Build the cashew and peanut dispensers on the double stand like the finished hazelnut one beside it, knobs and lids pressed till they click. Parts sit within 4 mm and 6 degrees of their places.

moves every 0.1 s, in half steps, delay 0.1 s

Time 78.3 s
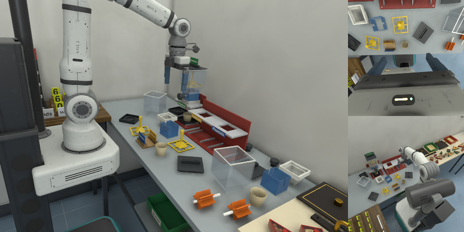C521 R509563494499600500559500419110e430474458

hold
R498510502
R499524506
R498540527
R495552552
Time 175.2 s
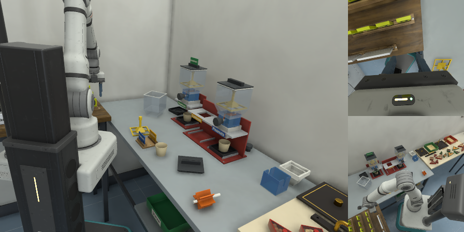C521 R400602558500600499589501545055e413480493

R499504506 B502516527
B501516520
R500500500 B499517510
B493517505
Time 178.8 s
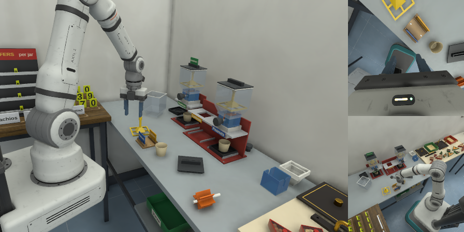C521 R468602501499600499598501481055e438480441

B502493419
B500493430
B500491442
R498500500 B500490453
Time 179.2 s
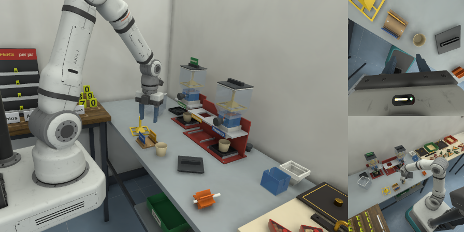C521 R484602490499600499593501464055e444480437

B500490464
R498500500500498500500 B501489476
B506489486
R500500502 B516489493
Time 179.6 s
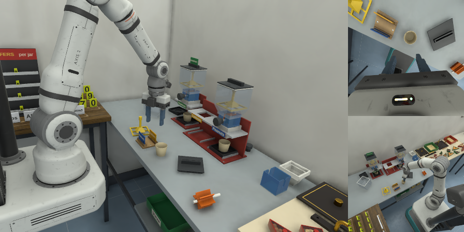C521 R491602485499600499590501457055e447480435

B528489502
B537491512
B540492518
R498500500 B539493519
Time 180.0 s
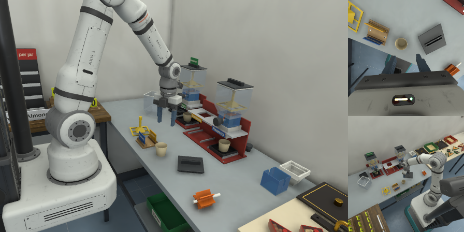C521 R505602488499600499588501453055e458480439

B534493519
B525493519
B514493519
hold
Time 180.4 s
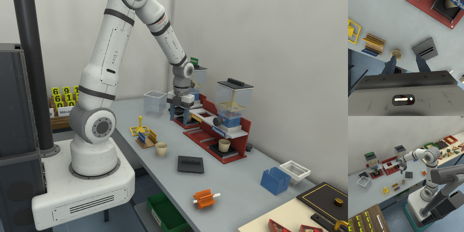C521 R517602495499600499588501453055e471480446

hold
hold
hold
hold
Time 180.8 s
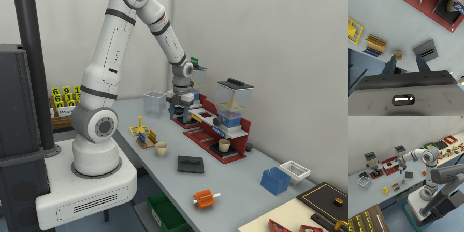C521 R516602497499600499590501456055e471480448

hold
hold
hold
R493504497 B500500500
